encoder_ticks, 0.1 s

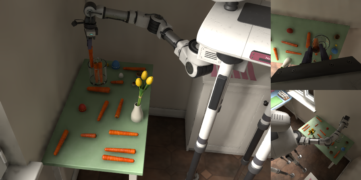R joints 38 96 -81 67 -87 95 -12, 885 -29 287, 8 7 -99, 67 -75 0, 24. Torso joints 675. Base. Camera 60 1077 1161, 32 -68 -67, -89 -45 3
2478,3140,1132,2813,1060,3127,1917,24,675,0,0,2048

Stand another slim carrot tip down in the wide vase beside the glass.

2488,3096,1112,2838,1030,3092,1925,19,676,0,0,2048
